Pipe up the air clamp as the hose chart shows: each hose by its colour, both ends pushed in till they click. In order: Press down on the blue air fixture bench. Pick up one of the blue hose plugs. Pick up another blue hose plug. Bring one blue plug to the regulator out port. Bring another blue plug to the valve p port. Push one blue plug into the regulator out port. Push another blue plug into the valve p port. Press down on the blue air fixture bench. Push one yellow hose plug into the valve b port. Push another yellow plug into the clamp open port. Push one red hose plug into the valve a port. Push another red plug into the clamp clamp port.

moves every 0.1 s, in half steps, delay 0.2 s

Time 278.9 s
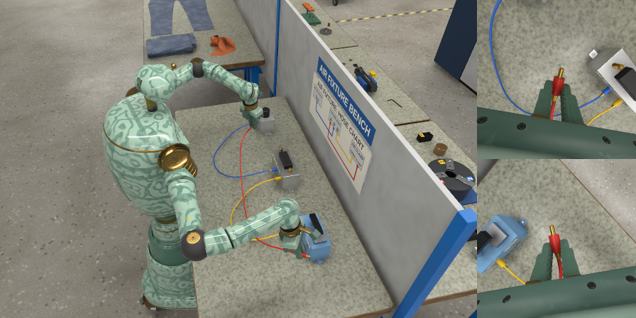C544 R547778417528596490470499405015e464728396 L511776592510599510566501425014e447714627

R497580548502466499500 L520586456499536498500
R497570544500470500500 L518574463500530497500
R498558536500476500500 L512560469500524497500
R498544526500482500500 L511546477499520498500
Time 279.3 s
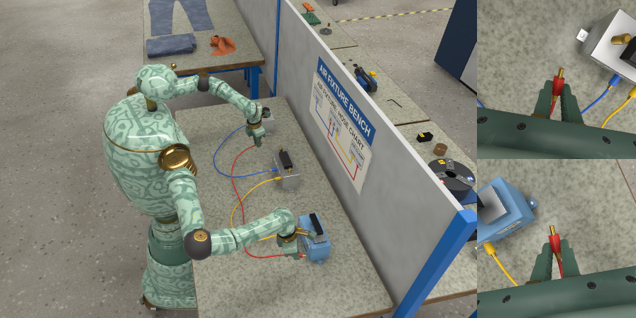C544 R546796427529596498496500400015e466728397 L516796582512599506543500410014e452729620

R498524514502490499500 L506526488
L500508497
hold
R498498501
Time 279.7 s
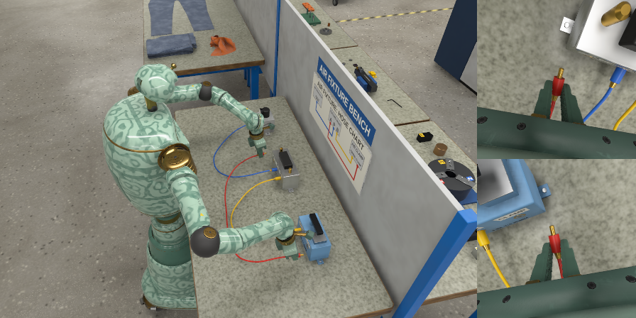C544 R546806433529596503510500400015e471727398 L519806577513599504530500405014e454736615

R499500506 L500500497500502500500
R496506522498494501500 L503508483500506500500
R494512541498488501500e529488509 L507514468500510500500
R493516549500488500500 L508516463502512499500
